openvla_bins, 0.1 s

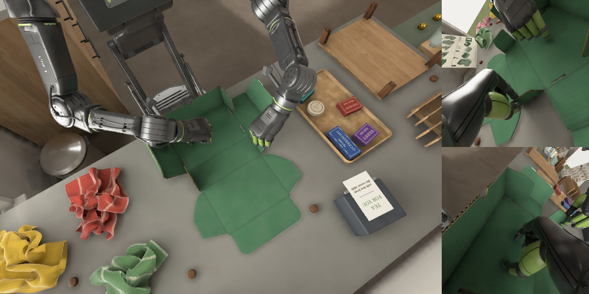R -70 -32 807, 6 39 92, 87 -47 14, 29, tips 15 16 124, 15 78 125, 6 43 75, -10 40 66, -22 40 59. L 130 -24 750, 15 51 85, 83 -53 17, 0, tips 15 -41 124, 16 -54 126, 6 -43 72, -10 -40 64, -21 -39 58. Base. Camera 741, -6 -39 -92

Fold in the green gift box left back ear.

128 128 128 128 128 128 98 128 128 128 128 128 128 128 128 128 128 128 128 128 128 128 128 128 128 128 128 128 0 128 128 128 128 128 128 128 128 127 128 128 127 128 128 128 128 128 128
